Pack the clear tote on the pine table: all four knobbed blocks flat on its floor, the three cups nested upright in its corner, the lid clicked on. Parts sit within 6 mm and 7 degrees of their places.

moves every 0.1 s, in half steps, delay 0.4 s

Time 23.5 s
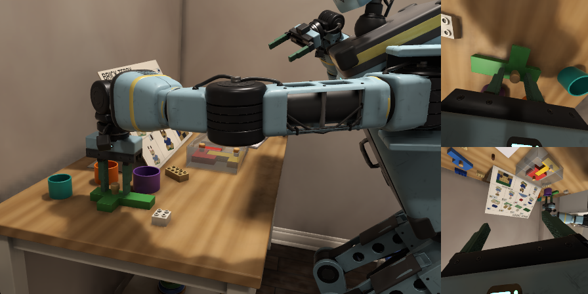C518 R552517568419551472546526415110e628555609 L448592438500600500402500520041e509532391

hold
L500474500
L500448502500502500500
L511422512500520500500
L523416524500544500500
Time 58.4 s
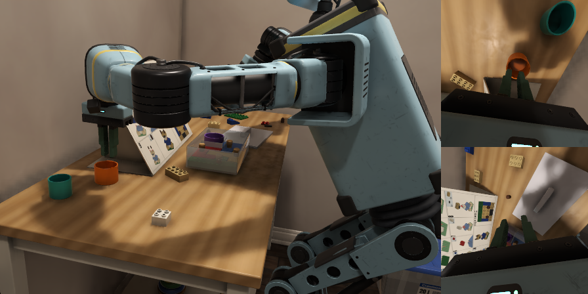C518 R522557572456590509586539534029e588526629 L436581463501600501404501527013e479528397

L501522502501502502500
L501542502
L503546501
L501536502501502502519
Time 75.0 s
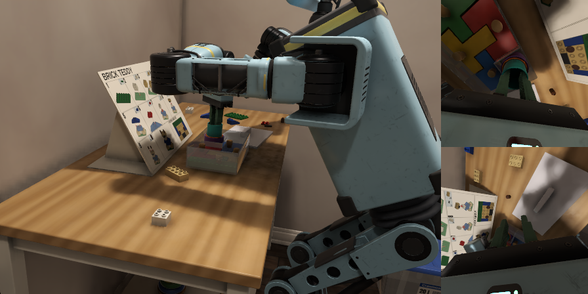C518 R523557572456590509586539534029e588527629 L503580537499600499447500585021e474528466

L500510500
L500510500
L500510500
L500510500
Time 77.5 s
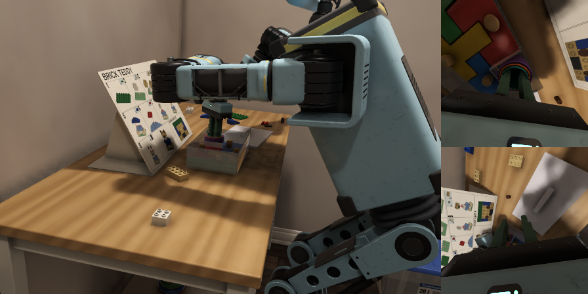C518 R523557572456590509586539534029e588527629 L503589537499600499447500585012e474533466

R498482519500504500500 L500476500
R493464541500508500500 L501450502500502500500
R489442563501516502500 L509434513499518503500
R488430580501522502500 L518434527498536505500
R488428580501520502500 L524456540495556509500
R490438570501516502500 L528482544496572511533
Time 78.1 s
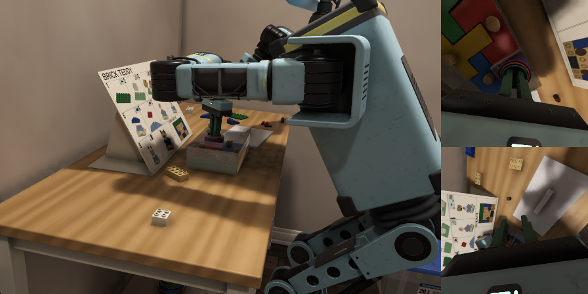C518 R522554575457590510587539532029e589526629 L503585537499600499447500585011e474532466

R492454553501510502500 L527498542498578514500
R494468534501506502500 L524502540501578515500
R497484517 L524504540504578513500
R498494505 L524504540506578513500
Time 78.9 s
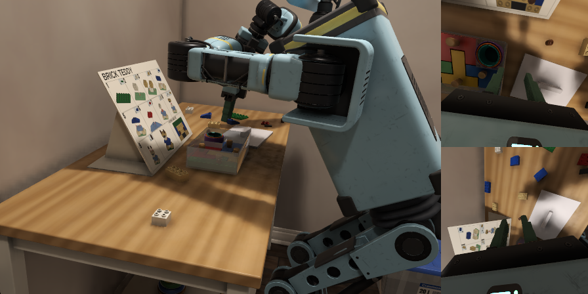C518 R519534598457589518590540516029e596518631 L512575552484599506536500593044e481522481

L530506539512578507500
L531506541513580505500
L534510541514580502500
L534512541513576500500
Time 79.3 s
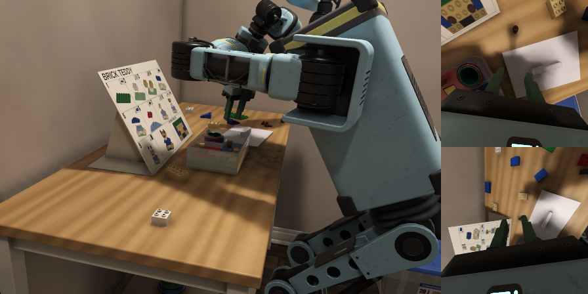C518 R519534598457589518590540516029e596518631 L517576560484596521578500563044e483522484

L534516541513568500500
L531520536513558498500
L523524524508540498500
L514524515504520498500
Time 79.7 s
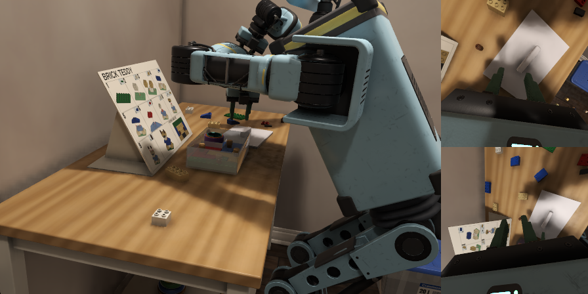C518 R519534598457589518590540516029e596518631 L525578570500593537600499501044e483524484

L508516507
hold
L497500499500500500500
hold
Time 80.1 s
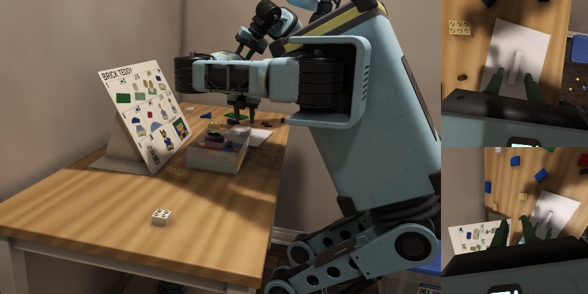C518 R519534598457589518590540516029e596518631 L531582577516590541593500464044e485530486

L500500500
L501504502
L504522507
L506542513
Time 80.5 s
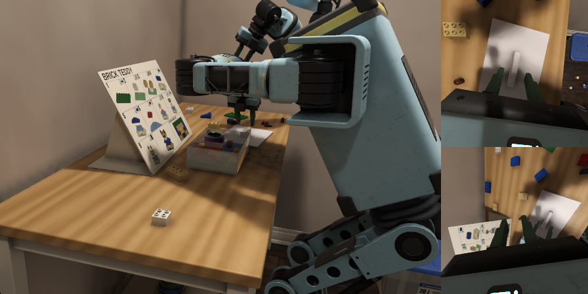C518 R519534598457589518590540516029e596518631 L531584578517590540593499463044e486532487

L508548516
L507538514501500502500
L504522507
hold
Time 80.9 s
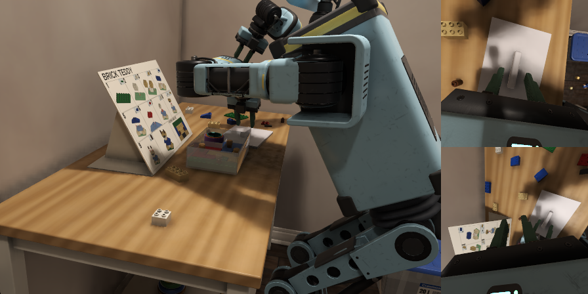C518 R519534598457589518590540516029e596518631 L532587579517590540593499463044e486533488

hold
L500500500500500500460
L500500500500500500460
L500500500500500500460
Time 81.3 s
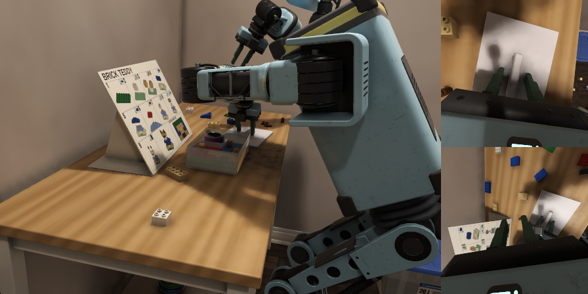C518 R519534598457589518590540516029e596518631 L533594581516590541593500463044e489537490

hold
hold
hold
hold
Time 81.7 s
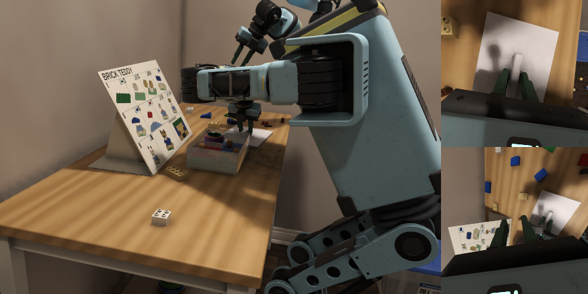C518 R519534598457589518590540516029e596518631 L533594581516590541593500463020e489538490

hold
L500476500
L499450498
L493424486e483454488
L485414465500498500500e470446470
L474430433500494500500e454458442
L463460407499494498500e443476416
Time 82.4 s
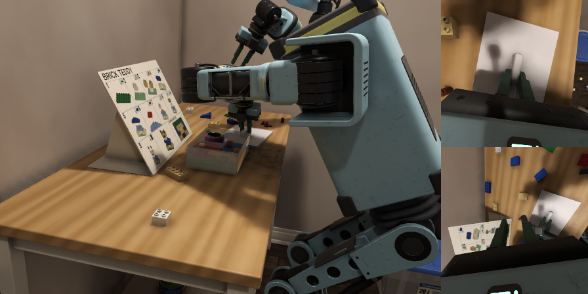C518 R519534598457589518590540516029e596518631 L533592581516590541593500463017e489537490

L457482394499494498500
L456494392500492500500
L458498391500490500500
L457500390497492499500
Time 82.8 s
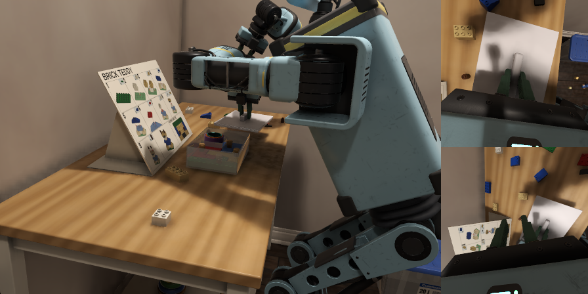C518 R519534598457589518590540516029e596518631 L530576573515590541594501465017e483527483

L454500389497492499500e476496383
L456500392500492500500e485494378
L461502403500494500500e495498385
L469506417498496501500e502502403
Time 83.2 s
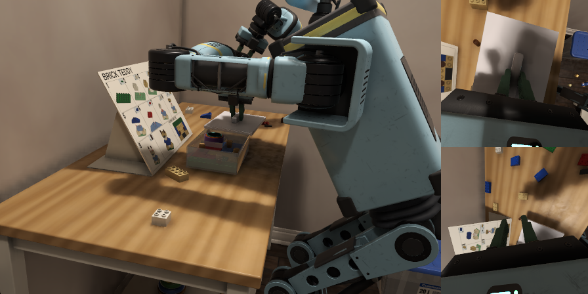C518 R519534598457589518590540516029e596518631 L520573550513590543596501471017e472526461

L477510440e504506427
L485512461e505506451
L491506482e503498479
L497502495499498498500e501500493
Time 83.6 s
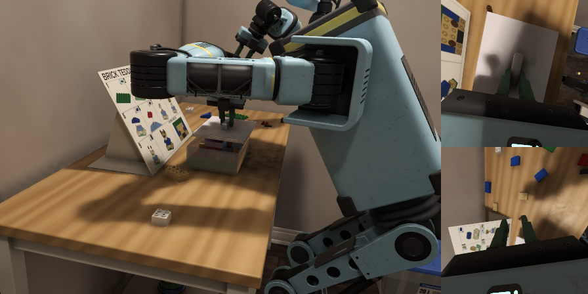C518 R519534598457589518590540516029e597518631 L511573527510590543597501476017e469525435

hold
L500500500500500500500
hold
L501504502
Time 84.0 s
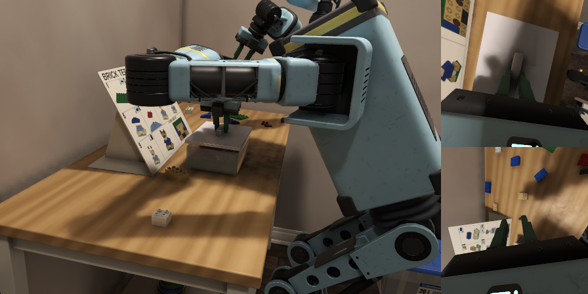C518 R519534598457589518590540516029e596518631 L508575517509590543597501477017e470526424

L501508502
L500508500
L500508500
L500508500
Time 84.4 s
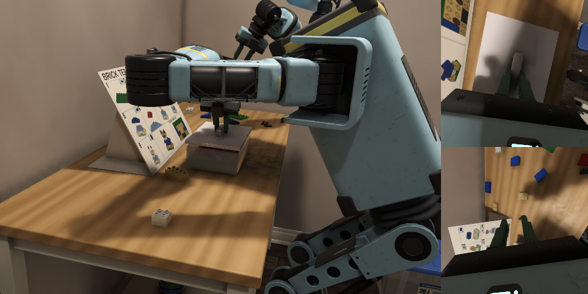C518 R519534598457589518590540516029e596518631 L508575517510590543597500477017e470526424

L500508500
L500508500
L500510500
L500506500
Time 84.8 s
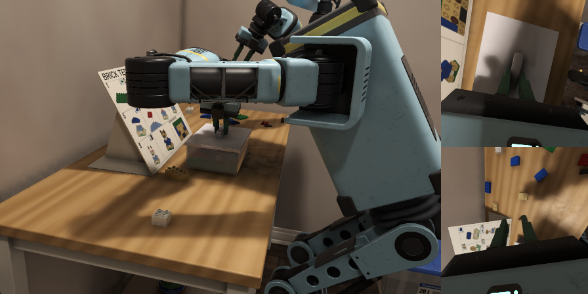C518 R519534598457589518590540516029e596518631 L508577518510590543597500477017e470527424

hold
hold
L500510500
L500514500
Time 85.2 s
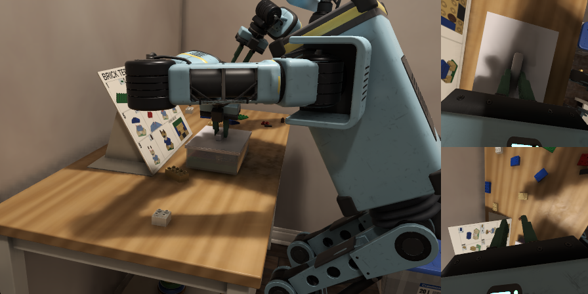C518 R519534598457589518590540516029e596518631 L508579518510590543597500477017e470528424

L500520500
L500524500
L500524500
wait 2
L500516500
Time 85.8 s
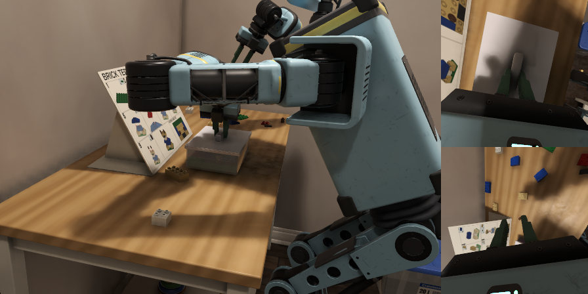C518 R519534598457589518590540516029e596518631 L508579518510590543597501477017e470529424

L499510498
L499502498
L499498498
L499496498
hold
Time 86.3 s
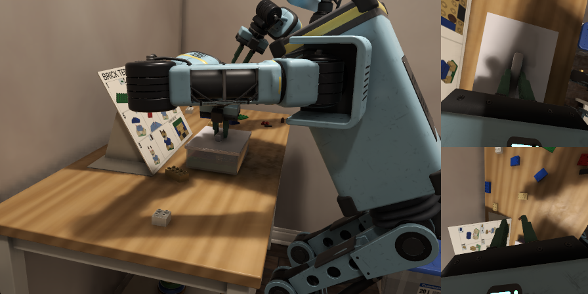C518 R519534598457589518590540516029e596518631 L508579518510590543597501477017e470529424

hold
L500498500
L500500500498500501519
hold
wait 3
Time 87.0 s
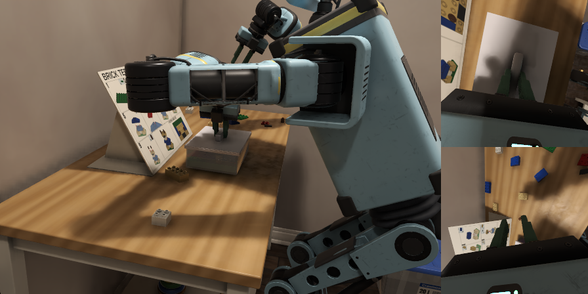C518 R519534598457589518590540516029e596518631 L507579518510590543597501477017e470529423

hold
L499478494
L497454484e501468479
L492438457e508458449
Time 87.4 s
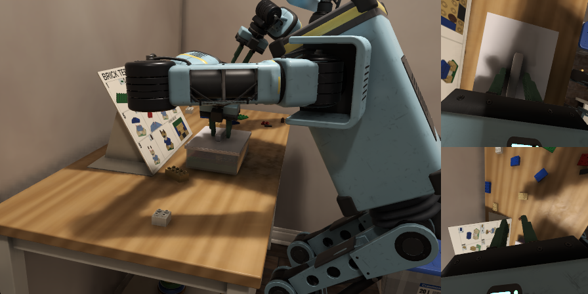C518 R519534598457589518590540516029e596518631 L507579518509590543597501477036e470529424

L489434427e520462414
L486446416e530472398
L486460422
L491474440
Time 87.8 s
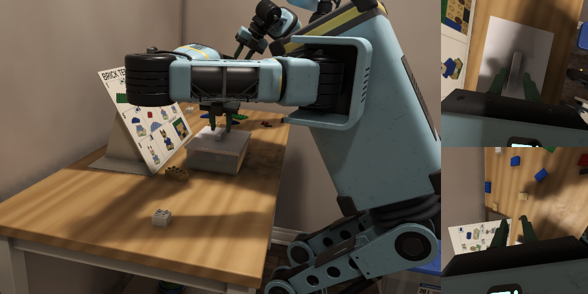C518 R519534598457589518590540516029e596518631 L507572515509590543597501477036e470525422

L494484461499500498500
L497492479
hold
hold
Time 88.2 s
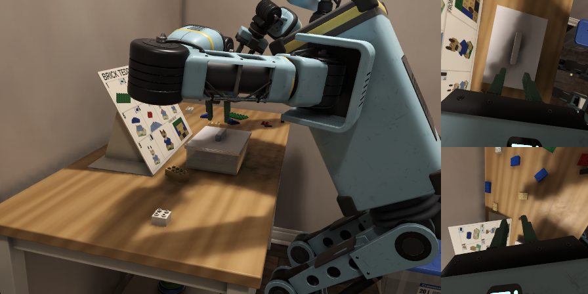C518 R519534598457589518590540516029e597518631 L504561498509590543597501477036e476519403

hold
hold
hold
hold
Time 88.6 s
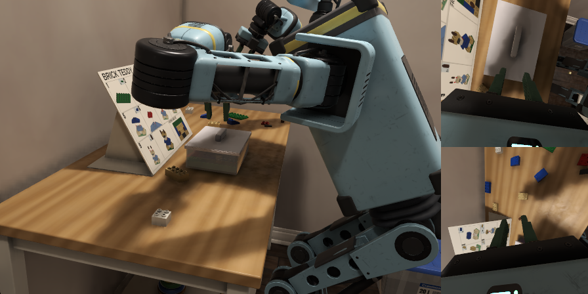C518 R519534598457589518590540516029e597518631 L504560494510590543597500477036e479519396

hold
hold
hold
hold
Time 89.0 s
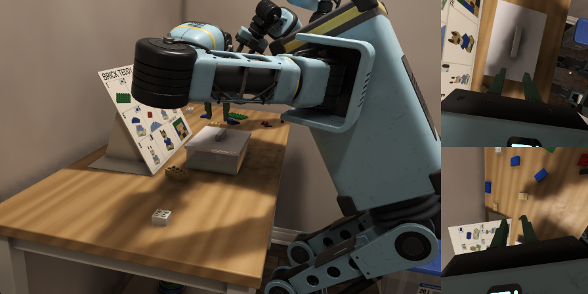C518 R519534598457589518590540516029e597518631 L504560494510590543597500477036e479519396

hold
hold
hold
hold
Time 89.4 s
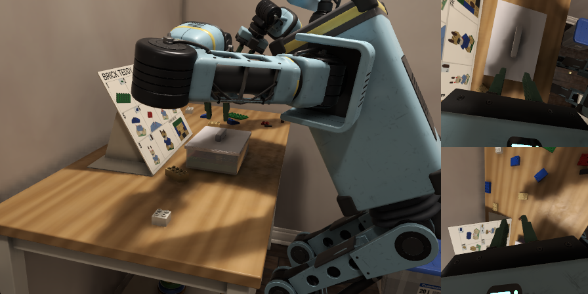C518 R519534598457589518590540516029e597518631 L504560494510590543597500477036e479519396

done
